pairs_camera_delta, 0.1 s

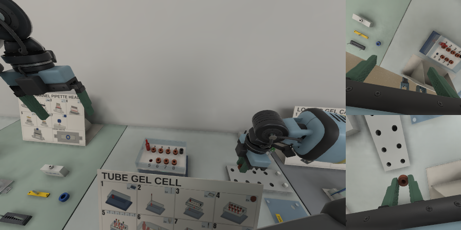R 266 197 445, 1 80 60, -11 60 -79, 21. L -302 -7 329, 0 80 60, 99 -10 13, 110. Base. Camera 1405, 0 -80 -60

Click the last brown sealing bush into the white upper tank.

R: position x=-63 y=-19 z=-4 rotation rx=+0.0 ry=-0.1 rz=+0.2 grip=-21 | L: position x=+0 y=+0 z=+0 rotation rx=+0.0 ry=+0.0 rz=+0.0 | base forward=+0 left=+0 turn_left=+0.0
